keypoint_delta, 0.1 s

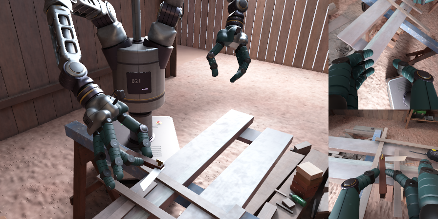R -75 522 700, 66 61 -44, -53 -4 -84, 17, tips 0 -27 231, 37 134 229, 0 18 234, -37 124 232. L 293 435 1229, -21 79 -58, -98 -18 11, 66, tips 0 49 232, 37 -46 235, 0 -46 234, -37 -46 234. Camera 1393, 0 45 89, 100 0 0

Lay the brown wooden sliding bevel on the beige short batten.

R476508469494500492512500516t500526490i500507495m500463481 L500500500496499501505501500t500500500i500500500m500499500r500500500
